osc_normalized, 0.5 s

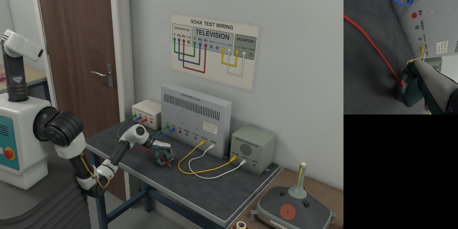R 481 -356 782, -22 -48 -85, 88 -48 4, 7, tips 17 32 106, 18 63 108, 6 44 74, -10 40 66, -22 39 60. Base. Camera -699 -936 1703, 81 38 -44, 43 -90 0

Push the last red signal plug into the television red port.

[0.002, -0.001, -0.002, 0.000, 0.000, 0.000, 0.90, -0.003, -0.020, -0.002, -0.004, -0.023, -0.002, 0.000, 0.000, 0.000, 0.000, 0.000, 0.000, 0.000, 0.000, 0.000, 0.000, 0.000, 0.000]
